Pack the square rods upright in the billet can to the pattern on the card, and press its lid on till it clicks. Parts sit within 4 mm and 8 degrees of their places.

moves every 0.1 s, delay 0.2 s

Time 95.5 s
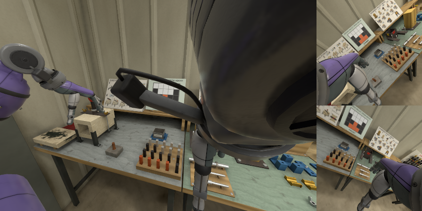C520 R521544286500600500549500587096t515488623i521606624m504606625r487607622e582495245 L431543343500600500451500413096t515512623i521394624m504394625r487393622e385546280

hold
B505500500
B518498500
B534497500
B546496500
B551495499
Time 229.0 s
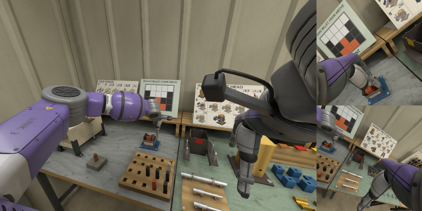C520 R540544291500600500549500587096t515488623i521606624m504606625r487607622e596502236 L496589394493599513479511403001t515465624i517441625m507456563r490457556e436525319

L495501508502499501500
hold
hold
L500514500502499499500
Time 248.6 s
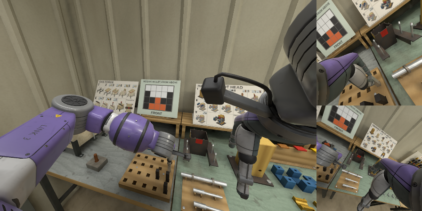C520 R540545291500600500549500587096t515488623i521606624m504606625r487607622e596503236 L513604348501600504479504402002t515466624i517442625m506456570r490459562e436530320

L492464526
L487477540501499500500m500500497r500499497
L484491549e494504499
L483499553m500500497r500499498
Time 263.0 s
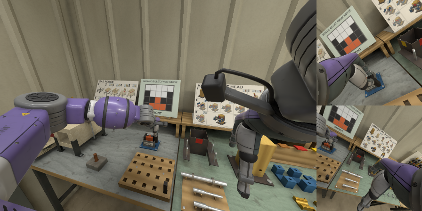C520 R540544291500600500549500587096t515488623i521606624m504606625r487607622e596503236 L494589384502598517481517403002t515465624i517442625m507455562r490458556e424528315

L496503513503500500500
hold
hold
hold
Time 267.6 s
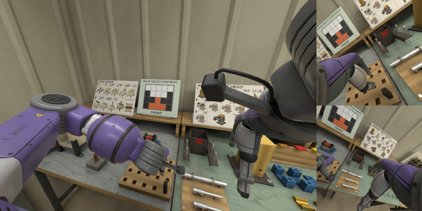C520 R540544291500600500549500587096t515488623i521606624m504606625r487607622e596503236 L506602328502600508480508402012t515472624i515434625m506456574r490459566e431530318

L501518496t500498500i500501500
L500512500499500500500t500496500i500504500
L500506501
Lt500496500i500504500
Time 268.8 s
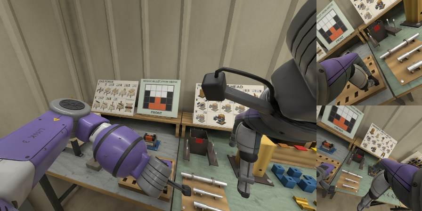C520 R540544291500600500549500587096t515488623i521606624m504606625r487607622e596503236 L507610324501600504479504402002t515466624i516441625m507457573r490459564e434534320

L500469500m500500497
L499461502t504474489m500500497r500500497
L496460515503500500500m500500497r500499497
L491467529506500499500
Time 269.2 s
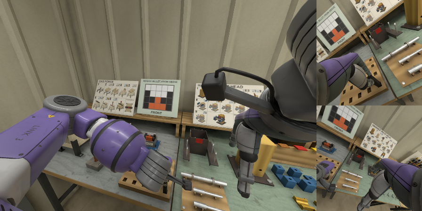C520 R540544291500600500549500587096t515488623i521606624m504606625r487607622e596503236 L507601324501600504479504402001t514465624i516442625m507456569r490459561e431528318

L487480544507499498500m500500497r500499497
L485492552507499498500
L484499555508499499500t505473488m500500497r500499498e480510493
L483500555508500499500e482510493
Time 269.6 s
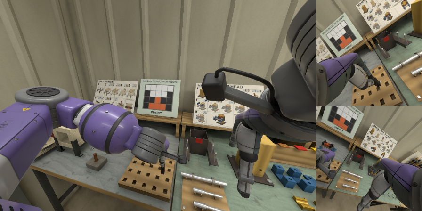C520 R540544291500600500549500587096t515488623i521606624m504606625r487607622e596503236 L503589337503599512480512403001t515465624i516442625m507456566r490458557e422525314

L483501555508500499500e488509495
L483501555508500498500m500499499r500499500
L484499555508499498500
L484501552508499498500
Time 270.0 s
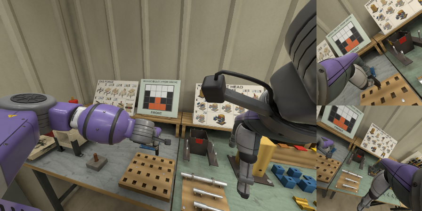C520 R540544291500600500549500587096t515488623i521606624m504606625r487607622e596503236 L496590361504597522480523405001t515465624i516442625m507456563r490457556e416529312

L487502544508499498500
L491504530507500499500
L496504515505500499500
hold
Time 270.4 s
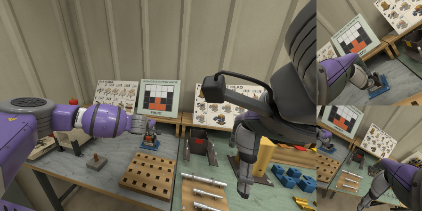C520 R540544291500600500549500587096t515488623i521606624m504606625r487607622e596503236 L490590381506594532482533407002t516465624i516442625m507455563r490457556e416531312

hold
hold
L500507500500502500500
L500514502501504501500
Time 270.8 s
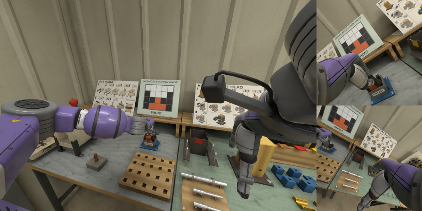C520 R540544291500600500549500587096t515488623i521606624m504606625r487607622e596503236 L489591384507593535482536408002t516465624i516442625m507455563r490457556e416532312

L500516509
L501512515
L502507516
L501503513
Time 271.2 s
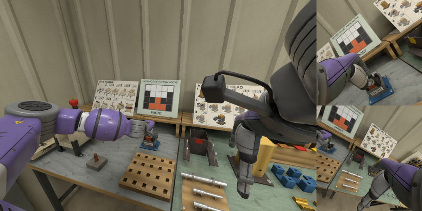C520 R540544291500600500549500587096t515488623i521606624m504606625r487607622e596503236 L489596386507593536479536409002t516465624i516442625m507455563r490457556e418534313

L501501508
L500501504
L500503503498500501500
L501505504495500501500
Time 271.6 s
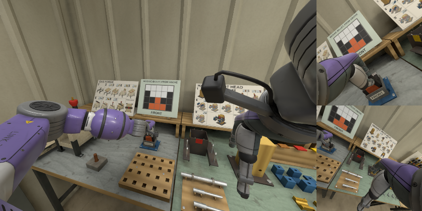C520 R540544291500600500549500587096t515488623i521606624m504606625r487607622e596503236 L490598391507593535479536409002t516465624i516441625m507455563r490457556e421534315

L501506508490500502500
L501507511485500503500e518493507
L502508511484500503500
L503511509485500502500
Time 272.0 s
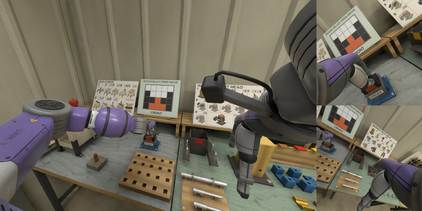C520 R540544291500600500549500587096t515488623i521606624m504606625r487607622e596503236 L490600393505597525478526406002t516465624i516441625m507455563r490457556e426532317

L502511507489500501500
L502512505492500501500t502480492i504519492
L501508502t500493498i501507498
L500504500t500501500i499500500
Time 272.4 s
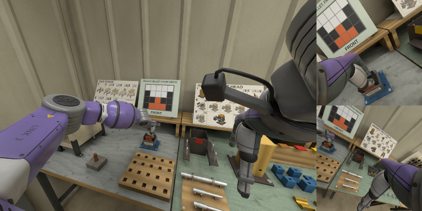C520 R540544291500600500549500587096t515488623i521606624m504606625r487607622e596503236 L491604396503600506477507403002t516465624i516441625m507455563r490457556e434532319

Lt500501500i499499500
Lt500501500i499498500
Lt500501500i499497500
Lt500504500i499494500m500500502r500501501
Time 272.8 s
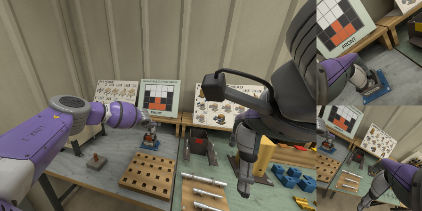C520 R540544291500600500549500587096t515488623i521606624m504606625r487607622e596503236 L491606396502600505477505403005t516468624i516440625m507455563r490457556e435532320

Li499492500r500502505
Lt499504500i499492501m500501507r500503507
L500500500i499493501m500501504r500502507
L500491500m499501507r500501505
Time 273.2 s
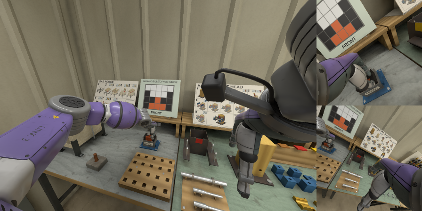C520 R540544291500600500549500587096t515488623i521606624m504606625r487607622e596503236 L491606396502600505477505403011t516471624i515435624m507455564r490458559e434532320

L498482500t500499500i500499500m499500506r500500503
L485478494t500495499i501504499
L468483486499499500500t500499500i501502500r500500501
L454490480499498500500t500498500i501503500
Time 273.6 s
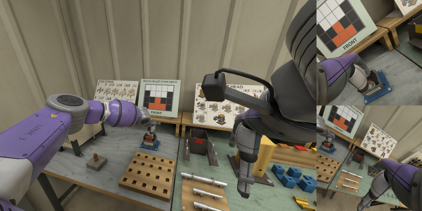C520 R540544291500600500549500587096t515488623i521606624m504606625r487607622e596503236 L490601395502600505477505403013t515472624i515430625m506457573r490460565e431529318

L448497478t501489497i501511497m500500498r500500498
L446500477500499500500t502478493i503522493m500500497r500500497
L447500477500498500500t499503501i499498501m500500501r500500501
L447500476t499512503i498492503r500500502
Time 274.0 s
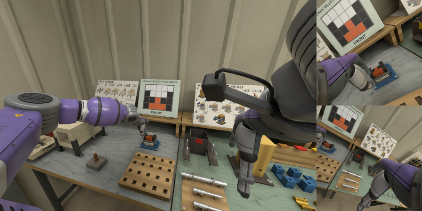C520 R540544291500600500549500587096t515488623i521606624m504606625r487607622e596503236 L471598387502600504479505402002t516464623i516439624m506457573r490460565e411529309

L445501476499498501500i498490503
L446501477
L447500477
L447500477500499500500
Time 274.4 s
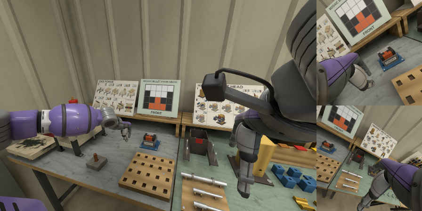C520 R540544291500600500549500587096t515488623i521606624m504606625r487607622e596503236 L448598377502600505482505402010t515471624i515436625m506457574r490460566e393537293

L446501477500498500500e476528456
L447503477499498501500
L448506478499498501500
L464512485
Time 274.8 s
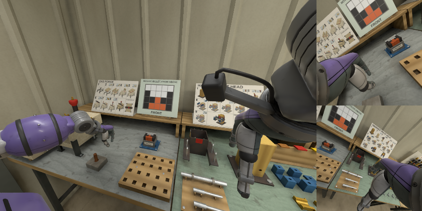C520 R540544291500600500549500587096t515488623i521606624m504606625r487607622e596503236 L426598368502600505484505401011t515472624i515435625m506456574r490460566e383548274

L480519491500498500500
L492515497
hold
hold
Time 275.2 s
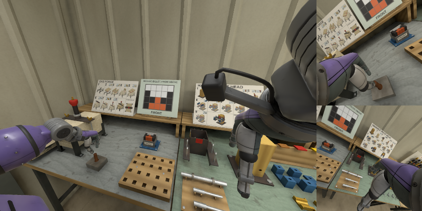C520 R540544291500600500549500587096t515488623i521606624m504606625r487607622e596503236 L413603362501600504486505401011t515472624i515435625m506456574r490460566e381553266

L501500500
L500501500
L501509500
L501518500499500501500
L501522500
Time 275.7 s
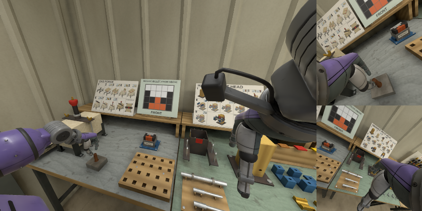C520 R540544291500600500549500587096t515488623i521606624m504606625r487607622e596503236 L413604362501600505486505401011t515472624i515435625m506456574r490460566e381553266

L500520501
L500515500
L500507500
L500502500
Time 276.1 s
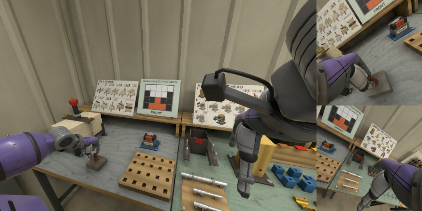C520 R540544291500600500549500587096t515488623i521606624m504606625r487607622e596503236 L413613362500600503486503401011t515472624i515435625m506456574r490460566e381553268

hold
hold
Lt500495500i500504500
hold
Lt500495500i500504500
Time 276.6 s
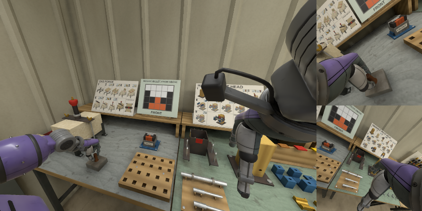C520 R540544291500600500549500587096t515488623i521606624m504606625r487607622e596503236 L413614362500600504486504401010t515471624i515436625m506456574r490460566e381553268

Li500504500
Lt500501500i501504500
Lt500496499i500504499
Lt501484495i502514495m500500498r500500498
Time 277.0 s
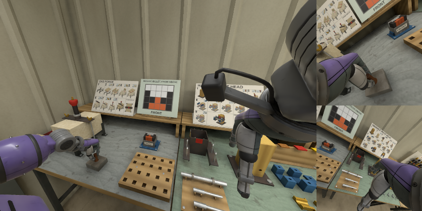C520 R540544291500600500549500587096t515488623i521606624m504606625r487607622e596503236 L413614362500600504486504401005t515468625i516440626m506457574r490460566e381553268

Lt503472489i504524489m500500497r500500497
Lt504469486i506528486m500500497
Li505528486m500500497r500500497
Lm500500497r500500497
Lm500500497
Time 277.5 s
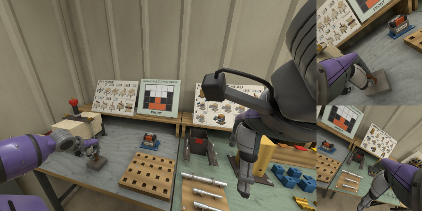C520 R540544291500600500549500587096t515488623i521606624m504606625r487607622e596503236 L413614362500600504486504401002t515466624i516441625m506456571r490460563e381553268

Lm500500497r500500497
L500496500
L500488500m500500497r500499497
L501475501
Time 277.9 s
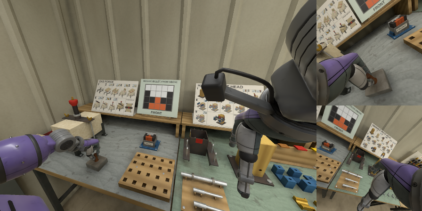C520 R540544291500600500549500587096t515488623i521606624m504606625r487607622e596503236 L413614362500600503486503401002t515465624i516441625m506456568r490460559e381553268

L503459502m500500497r500499498
L508450506499499499500
L518450511498499499500
L529459518498499499500t504471487m500499498r500499499
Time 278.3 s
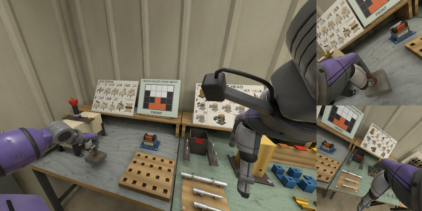C520 R540544291500600500549500587096t515488623i521606624m504606625r487607622e596503236 L414600363501600503487503401002t515465624i516441625m506456564r490458557e381553268

L539476525498499500500
L545490529498498500500
L548496531
L547499530499499499500
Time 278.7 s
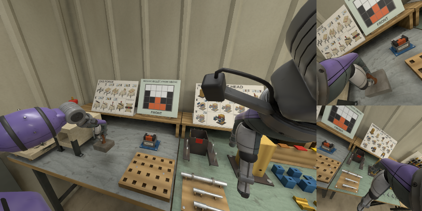C520 R540544291500600500549500587096t515488623i521606624m504606625r487607622e596503236 L429589372501600500488500401002t515465624i516441625m506455563r490458556e387542284

L548499530499499499500e535473542
L548499530498499499500e540480540
L549499530e544483537
L548498531499499499500
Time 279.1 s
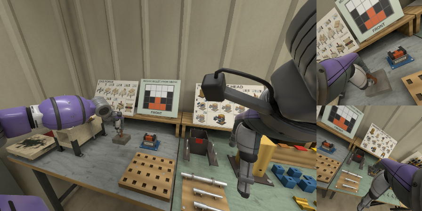C520 R540544291500600500549500587096t515488623i521606624m504606625r487607622e596503236 L449589385502600497490497401002t515465624i516441625m506455563r490457556e401531301

L548498531499498499500
L548498531
L547498531499499500500
L541501527499499500500
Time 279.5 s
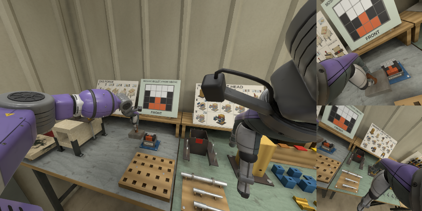C520 R540544291500600500549500587096t515488623i521606624m504606625r487607622e596503236 L469589398503600495492495400002t515465624i516441625m506455563r490457556e423526315

L531505520499499499500
L517506512
L506503505500499500500
hold
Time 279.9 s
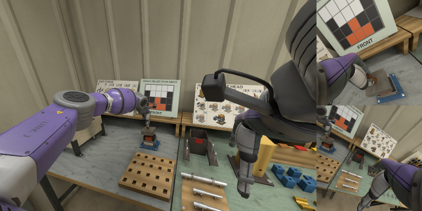C520 R540544291500600500549500587096t515488623i521606624m504606625r487607622e596503236 L483591406504600493493493401002t515465624i516441625m506455563r490457556e442530321

hold
hold
hold
L499502500501500499500
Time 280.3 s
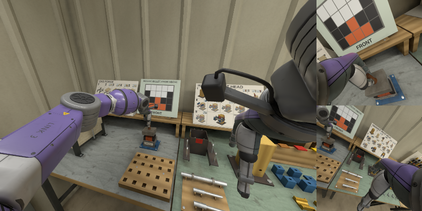C520 R540544291500600500549500587096t515488623i521606624m504606625r487607622e596503236 L483591406504600493493493400002t515465624i516441625m506455563r490457556e443530321

L499505500501500498500
L500506498
L502502496
L503500494
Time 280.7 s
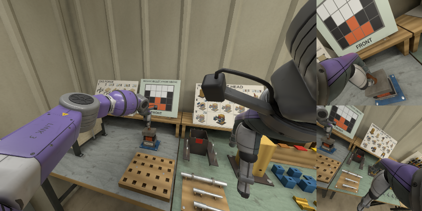C520 R540544291500600500549500587096t515488623i521606624m504606625r487607622e596503236 L483593406506600494493494400002t515465624i516441625m506455563r490457556e442531321

L503499494
L502500495502500501500
L502501496504500502500
L502503496506500503500
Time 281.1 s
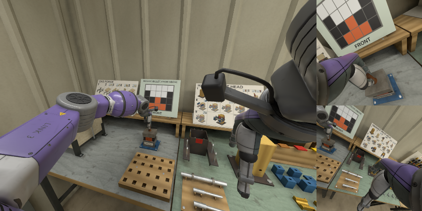C520 R540544291500600500549500587096t515488623i521606624m504606625r487607622e596503236 L484594404505600495493495400002t515465624i516441625m506455563r490457556e440529320

L502503496507500503500
L501504497
L500504498502500501500
hold
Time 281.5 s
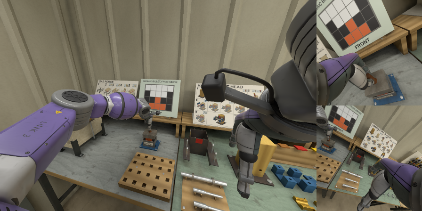C520 R540544291500600500549500587096t515488623i521606624m504606625r487607622e596503236 L485596403502600503493503400002t515465624i516441625m506455563r490457556e438528320

hold
hold
L500503500
L500509500t504478491i504522490
L500509500t501492498i501508498
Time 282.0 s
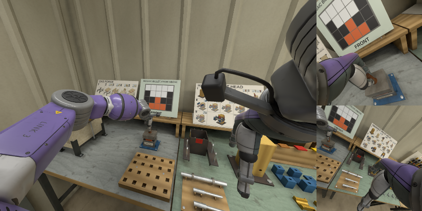C520 R540544291500600500549500587096t515488623i521606624m504606625r487607622e596503236 L485597403501600504493504400002t515465624i516441625m506455563r490457556e438528320

L500505500t500501500i501500500
Lt500501500i501499500
Lt500501500i500498500
Lt500502500i499498500
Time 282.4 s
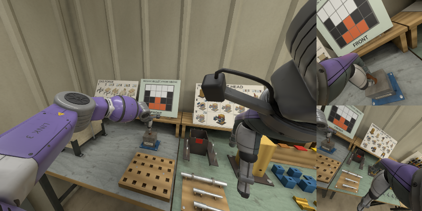C520 R540544291500600500549500587096t515488623i521606624m504606625r487607622e596503236 L485600403501600504493504400005t515467624i516440626m506455563r490457556e438530320

L501501499t500505500i499495500m500500502r500501502
L505504499t500505500r500501505
L508507499m500501507r500502506
L506509500t500501500m500501504r500502506
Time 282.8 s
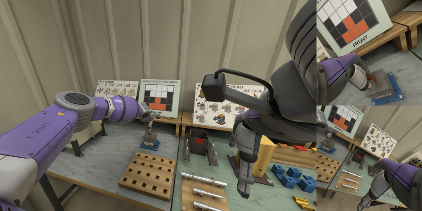C520 R540544291500600500549500587096t515488623i521606624m504606625r487607622e596503236 L486600403501600503493503400012t515472624i515435626m506455564r490458558e439530320

L503509500m500501507r500501505
L500509500m500500506
L500512499m500500507r500500502
L500516500m500499507r500500501
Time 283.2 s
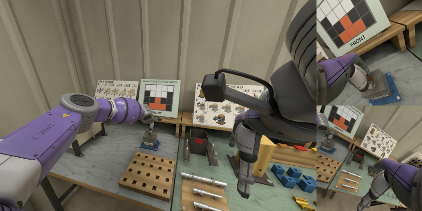C520 R540544291500600500549500587096t515488623i521606624m504606625r487607622e596503236 L487602404501600504493504400013t515473624i515433626m507457568r490460565e441531321

L500518500m499499509
Lm499498510
Lm499498511
Lm499497512
